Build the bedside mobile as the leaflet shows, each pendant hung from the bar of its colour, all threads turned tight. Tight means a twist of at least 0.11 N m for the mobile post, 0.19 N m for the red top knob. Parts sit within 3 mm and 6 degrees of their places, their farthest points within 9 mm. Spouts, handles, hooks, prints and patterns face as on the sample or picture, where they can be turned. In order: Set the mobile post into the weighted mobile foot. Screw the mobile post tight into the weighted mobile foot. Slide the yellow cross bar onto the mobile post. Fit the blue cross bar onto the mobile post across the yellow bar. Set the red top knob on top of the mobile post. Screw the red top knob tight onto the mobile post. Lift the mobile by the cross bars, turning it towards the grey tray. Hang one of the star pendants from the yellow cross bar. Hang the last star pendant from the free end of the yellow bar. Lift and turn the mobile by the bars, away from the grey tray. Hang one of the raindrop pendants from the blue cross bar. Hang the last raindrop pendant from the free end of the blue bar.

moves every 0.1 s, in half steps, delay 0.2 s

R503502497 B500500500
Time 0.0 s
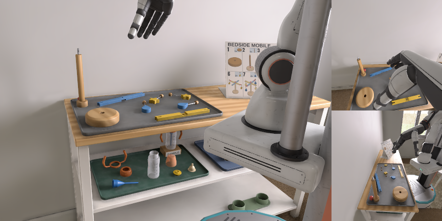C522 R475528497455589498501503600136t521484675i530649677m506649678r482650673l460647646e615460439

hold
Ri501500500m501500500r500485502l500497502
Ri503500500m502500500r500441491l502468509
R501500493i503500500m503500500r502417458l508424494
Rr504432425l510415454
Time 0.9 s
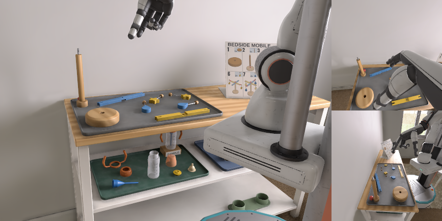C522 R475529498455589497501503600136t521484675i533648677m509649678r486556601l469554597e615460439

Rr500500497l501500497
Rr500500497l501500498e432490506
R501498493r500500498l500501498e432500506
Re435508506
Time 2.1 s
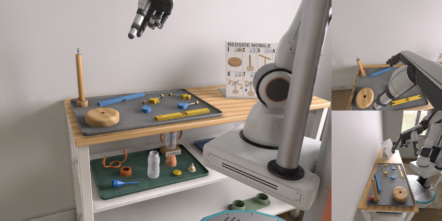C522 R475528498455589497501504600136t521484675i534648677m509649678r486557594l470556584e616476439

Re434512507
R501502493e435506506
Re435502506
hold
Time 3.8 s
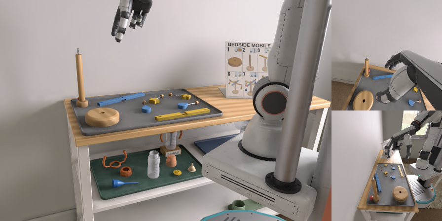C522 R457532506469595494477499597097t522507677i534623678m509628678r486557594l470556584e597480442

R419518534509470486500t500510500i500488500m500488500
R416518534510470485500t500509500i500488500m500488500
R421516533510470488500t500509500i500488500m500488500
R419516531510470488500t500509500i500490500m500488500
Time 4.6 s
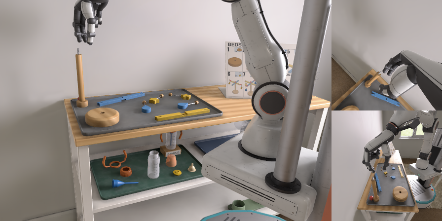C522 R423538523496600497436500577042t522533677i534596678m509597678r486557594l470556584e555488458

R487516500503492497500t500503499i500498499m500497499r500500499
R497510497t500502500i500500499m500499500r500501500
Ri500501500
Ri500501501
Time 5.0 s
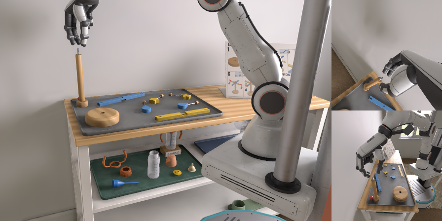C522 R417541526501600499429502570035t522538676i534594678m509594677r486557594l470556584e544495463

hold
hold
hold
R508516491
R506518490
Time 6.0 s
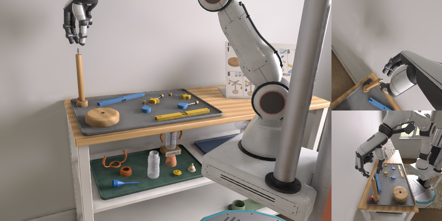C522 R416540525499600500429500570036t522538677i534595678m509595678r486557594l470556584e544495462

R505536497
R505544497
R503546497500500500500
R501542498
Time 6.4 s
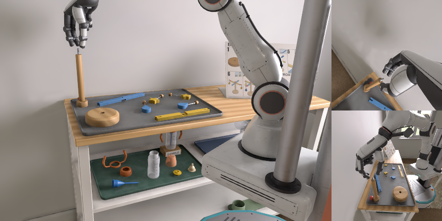C522 R416544526500600500429500570036t522538677i534595678m509595678r486557594l470556584e544495462

R503540497
R501534496
R502530494
R504526495t500503500i500496500m500497500
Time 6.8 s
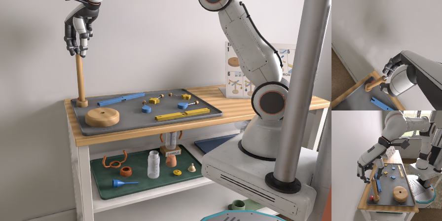C522 R416553526500600499429501570036t522538677i534595678m509595678r486557594l470556584e545494462

R504518495t500505500i500494500m500495500
R504510495t500505500i500494500m500495500
R502504494t500505500i500494500m500495500
Rt500504500i500494500m500495500
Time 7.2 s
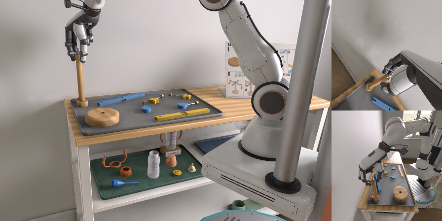C522 R416557526500600499429500570028t522541677i534590678m509591678r486557594l470556584e545494462

Rt499504500i500494500m500495500
Rt499504500i500494500m500495500
Rt500499500i500499500m500495500
Rm500498500
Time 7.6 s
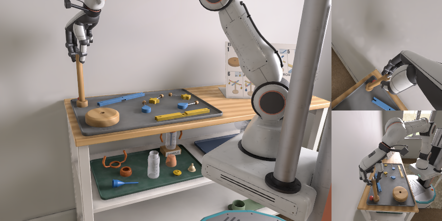C522 R415557526500600499429500570017t521545677i534583679m509584678r486557594l470556584e545494462

Rt501511497i499494498m500497498r500500498l501500499
Rt502520495i498490497m500495497r500500496l501500496
Rt501519495i498490497m500494497r500500496
R504496495i498490497m500493497r500500496l501501496
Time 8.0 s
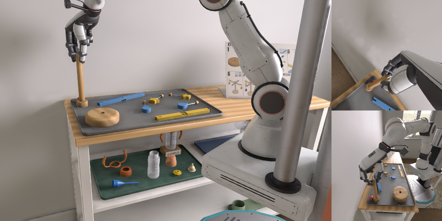C522 R415558526500600499429500570015t521546677i534582679m509583678r486557593l470556584e545494462

R504488495r500500496l501501496
R504474495t502517495r500500496
R504464495r500501496l500501497
R507462488501496498500r500501496l500501497
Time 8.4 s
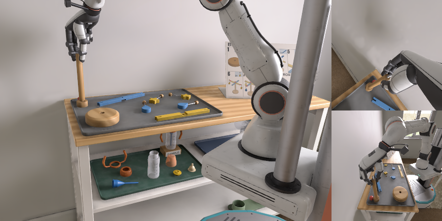C522 R416556526500600499429500570014t521547677i534582679m509583678r486557587l470557578e545494462

R514464480501490498500t502519494i498489496m499492496r500501496l500501497
R524472468500480500500t502522493i497487496m499491496r500501496l500501497
R533484457498472499500t503524492i497486495m499490495
R538490448498466499500r499502498
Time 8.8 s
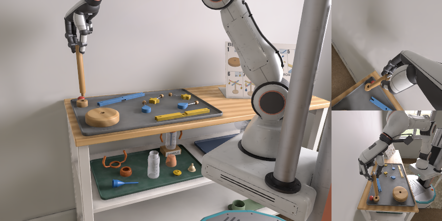C522 R418547523500600500423500564013t521547677i534582679m509582678r486558582l469558574e549492461

R542494444500464500500l500501499
R544500441499464502500r499502499
R548504436497462500500
R550506435498462499500
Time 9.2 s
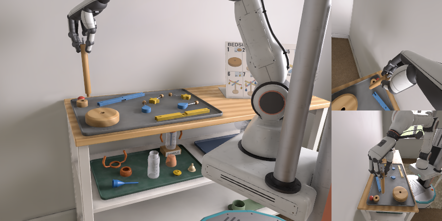C522 R425546514500600500411500545013t521548676i534581679m508582677r486560580l469560572e558487458

R548508433498464499500
R548510433498464499500
R546510436498466499500
R540508443498470499500
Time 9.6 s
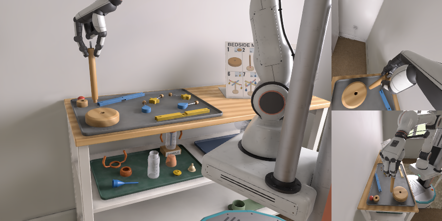C522 R436547500499600500402499518013t521548676i534581679m508582677r486561580l469560572e570482453

R534506453497476497500
R523506467497484497500
R514504480497490497500
R507502488
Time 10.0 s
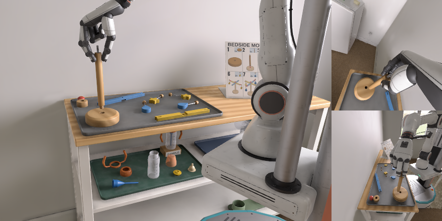C522 R444549490499600500400499497013t521548676i534581679m508582677r486561580l469560572e578481449

hold
hold
hold
hold
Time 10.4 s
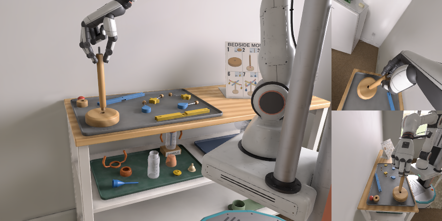C522 R445549488500600499400500494013t521548676i534581679m508582677r486561580l469560572e579480449

hold
R502498494
hold
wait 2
R501500496498500499500
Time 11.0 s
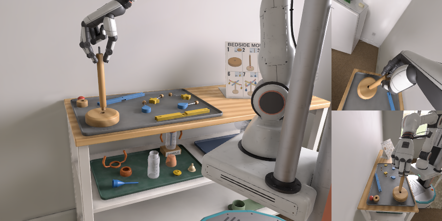C522 R445549488501600499400500494013t521548676i534581679m508582677r486561580l469560572e579480449

R501500496497500495500
R501502496492500491500
R501504493489500488500
R500502494491500489500
R500500494494500492500
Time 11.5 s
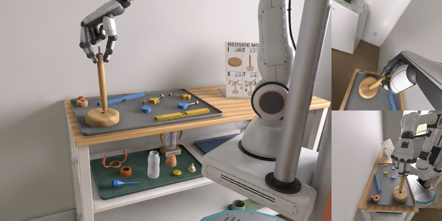C522 R445549488504600496400504494013t521548676i534581679m508582677r486561580l469560572e577481450

hold
R502500494498500499500
hold
hold
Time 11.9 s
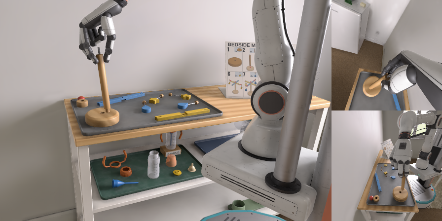C522 R445549487510599490401509494013t521548676i534581679m508582677r486561580l469560572e572482452

hold
R501502496503500503500
R502504494503500505500
R502504494502500507500i497486494m500491496
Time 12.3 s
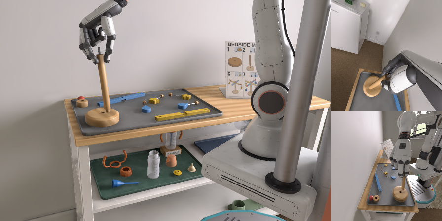C522 R445550488509599490401509494013t521548676i534581679m508582677r486561580l469560572e573482452

R501504496502500507500
R502506494
R502508494
R501510496502500501500
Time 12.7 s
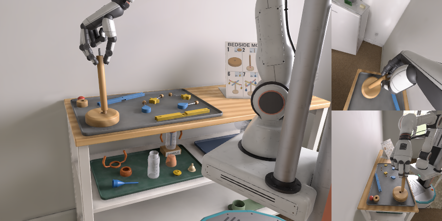C522 R445551487505600492400505494013t521548676i535581678m509582677r486561580l469560572e575481451

R501510496
R504502495
hold
hold
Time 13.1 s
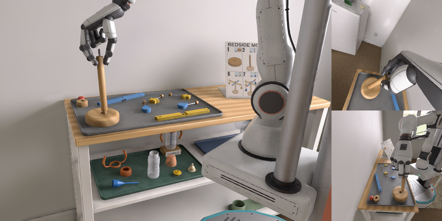C522 R445551487504600492400504494013t521548676i535581678m509582677r486561580l469560572e576481451

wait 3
R500502494
R501500493503500500500
R501500493506500502500
R499500492507500504500
R500502494506500502500
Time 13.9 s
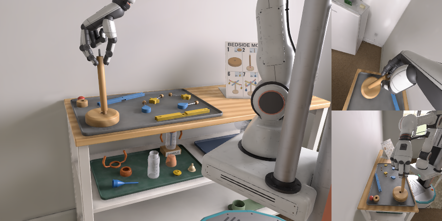C522 R445551487505600493400504494013t521548676i535581678m509582677r486561580l469560572e576481451

R500506494504500501500
R501508496
R502512494
R503502497
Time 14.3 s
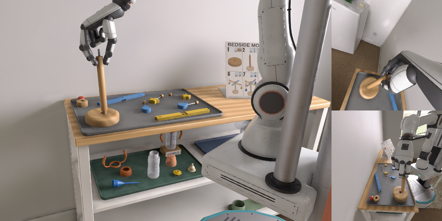C522 R445551487503600497400503494013t521548676i535581678m509583678r486561580l469560572e577481450

hold
Rt505523493i496485495
hold
hold
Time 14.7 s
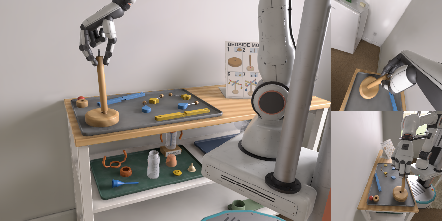C522 R445551487503600497400503494013t521548676i535581678m509583678r486561580l469560572e577481450

R501504496
hold
R502504494506500502500
R505504494510500506500
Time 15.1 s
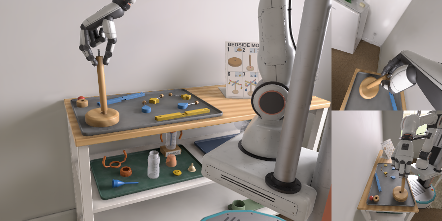C522 R445551487503600497400503494013t521548676i534582679m509583678r486561580l469560572e577481450

R504502493509500505500
R498502496505500504500
R497502497
R501500496
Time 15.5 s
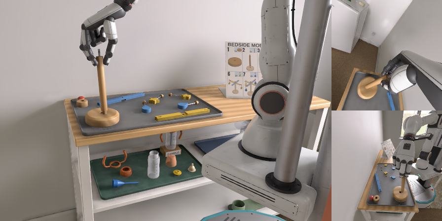C522 R445551487500600501400500494013t521548676i534582679m509583678r486561580l469560572e580480448

R505498494
hold
R502498494
R502498491
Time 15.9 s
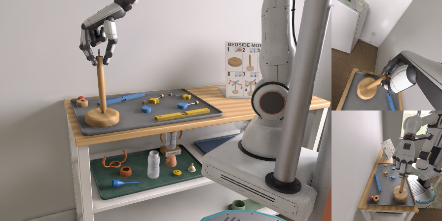C522 R445551487499600501400499494013t522548677i534582679m509583678r486561580l469560572e580480448

R501500493t503523492
R500502494
R501504496
R502506494
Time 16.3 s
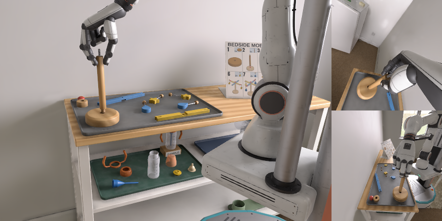C522 R445551487499600502400499494013t522548676i534582679m509582678r486561580l469560572e581480448

hold
R501506496
hold
R500502494
hold
R498502496t502522493i497484494
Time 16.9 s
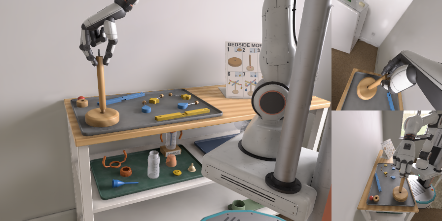C522 R445551487499600502400499494013t522548676i534582679m509582678r486561580l469560572e581480448

R498500496
hold
R501498498
hold
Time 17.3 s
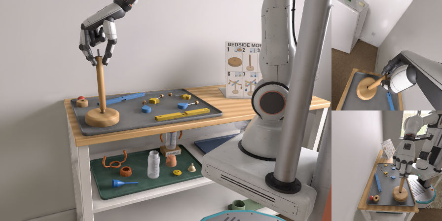C522 R445551487499600502400499494013t522548676i535582679m509582678r486561580l469560572e580480448

R500500497
R500502494
R502504494
R502506494
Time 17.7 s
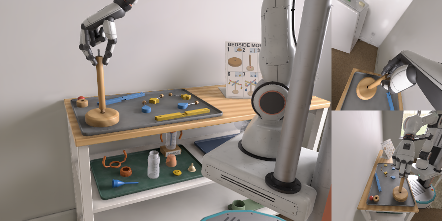C522 R445551488499600502400499494013t521548676i535582679m509582678r486561580l469560572e580480448

hold
R501504496
R504502498
R505502497
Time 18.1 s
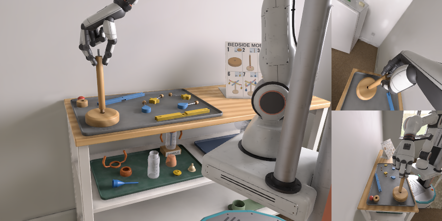C522 R445551487499600502400499494013t521548676i535582678m509582678r486561580l469560572e580480448

R505500497
R504498495
R502500494
R501502493
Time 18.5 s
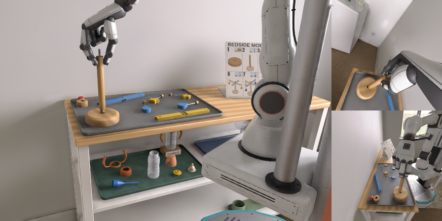C522 R445551488499600502400499494013t521548677i535582678m509582678r486561580l469560572e580480448

R502504494
R502506494
R501506496
R500504497
R502502494
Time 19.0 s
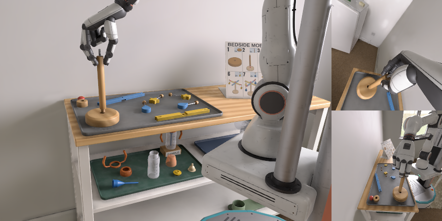C522 R446551488499600502400499494013t521548676i535582678m509582677r486561580l469560572e581480448

R504502493
R504500493
R502498491
R502500491
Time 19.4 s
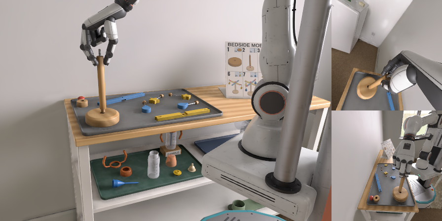C522 R446551487499600502400499494013t521548677i535582678m509582677r486561580l469560572e581480448

R501498493
R498496493
R498500493
R500504494
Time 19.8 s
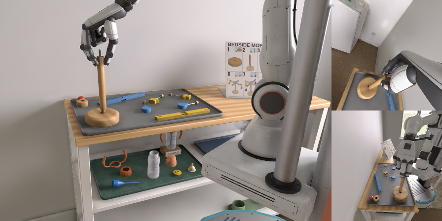C522 R446551487499600502400499494013t521548677i535582678m509582678r486561580l469560572e581480448

R501506496
R501506496
hold
R504506495i496484494m500492497
R501502496
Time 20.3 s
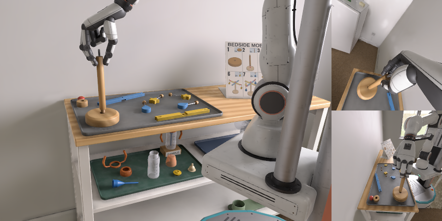C522 R445551487499600502400499494013t521548676i535582678m509582677r486561580l469560572e581480448

R500502494
hold
R500500494
R498500496
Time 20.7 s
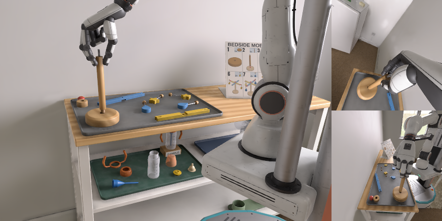C522 R445551487499600502400499494013t521548676i534582679m509583678r486561580l469560572e581480448

R498498496
R498496496
R498498496
R500502494
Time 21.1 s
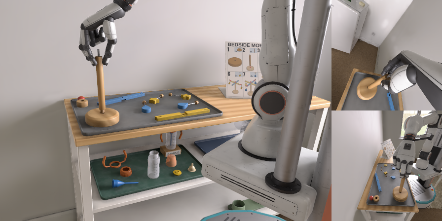C522 R445551487499600502400499494013t521548676i534582679m509583678r486561580l469560572e580480448

R501506496
R501506496
R501506496
R501504493
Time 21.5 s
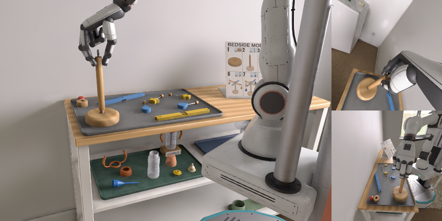C522 R444552487499600502400499494013t521548676i534582679m509583678r486561580l469560572e580480448

R501506493
R501506493503500500500
R501508493
R501508493
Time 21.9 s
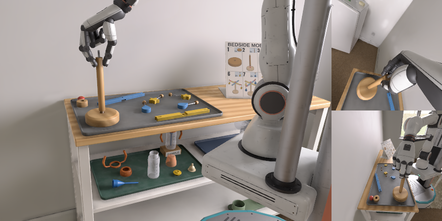C522 R445552487499600502400499494013t521547677i534581678m509582678r486561580l469560572e580480448

R501506493501502498500
R502506494
R502504494503500500500
R501504493
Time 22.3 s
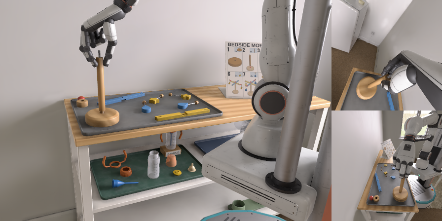C522 R445552487499600503400499495013t520547677i534581678m509582678r486561580l469560572e580480448

hold
R500506494
hold
R501504496
R502504494
R500502494
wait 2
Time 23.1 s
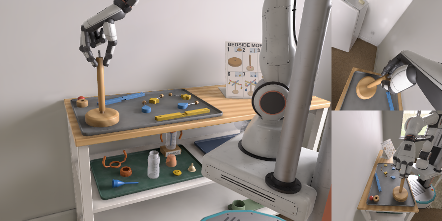C522 R445552487499600504400499495013t521547677i534581678m509582678r486561580l469560572e581480448

R501504496
hold
R501506496
R501504496
R503502497
hold
R502500494t504524492
R502498491
hold
R501498493
